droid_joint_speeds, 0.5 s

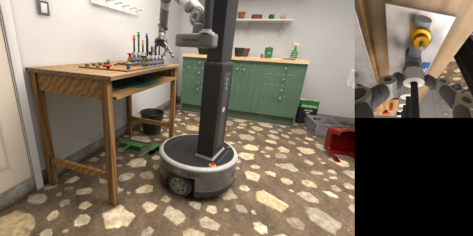R joints 12 51 -27 88 9 92 80, 530 -192 927, -21 46 -86, -94 -33 5, 31, tips 0 -29 175, 30 114 165, 0 26 177, -30 114 165. Torso joints 801. Base. Camera -606 1357 999, 48 -81 -32, -85 -52 5

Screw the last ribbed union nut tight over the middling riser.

[-0.15, -0.24, -0.34, 0.73, 1.14, -0.55, 0.87, 0.89, 0.000, 0.000, 0.000, 0.000, -0.026, 0.014, 0.000, 0.000, 0.000, 0.000, -0.024, 0.013, 0.000, 0.000, 0.000, 0.000]
